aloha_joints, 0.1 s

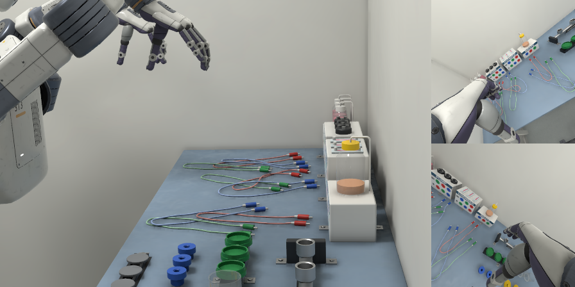R joints 124 8 -79 95 -92 101 -93, 444 77 401, 0 0 -100, 100 0 0, 96, tips 15 -12 123, 21 106 124, 4 106 125, -13 107 122, -28 104 102. L joints 68 127 -31 125 119 -77 12, 283 437 363, 0 0 -100, -100 0 0, 93, tips 15 12 123, 19 -106 124, 4 -85 123, -13 -92 122, -28 -99 105. Torso joints 681. Base. Camera 721 -1415 614, -13 96 -25, 99 12 -5
[1.195, 2.214, -0.540, 2.188, 2.076, -1.352, 0.218, 0.96, 0.015, 0.012, 0.123, 0.019, -0.106, 0.124, 0.004, -0.085, 0.123, -0.013, -0.092, 0.122, -0.028, -0.099, 0.105, 2.170, 0.135, -1.376, 1.663, -1.599, 1.763, -1.621, 1.00, 0.015, -0.012, 0.123, 0.021, 0.106, 0.124, 0.004, 0.106, 0.125, -0.013, 0.107, 0.122, -0.028, 0.104, 0.102, 0.681, 0.000, 0.000, 0.000]

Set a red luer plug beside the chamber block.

[1.195, 2.214, -0.540, 2.188, 2.076, -1.353, 0.218, 0.74, 0.015, 0.012, 0.123, 0.016, -0.106, 0.124, 0.006, -0.043, 0.079, -0.010, -0.039, 0.070, -0.021, -0.037, 0.073, 2.170, 0.135, -1.376, 1.663, -1.599, 1.763, -1.621, 1.00, 0.015, -0.012, 0.123, 0.021, 0.106, 0.124, 0.004, 0.106, 0.125, -0.013, 0.107, 0.122, -0.028, 0.104, 0.102, 0.681, 0.000, 0.000, 0.000]
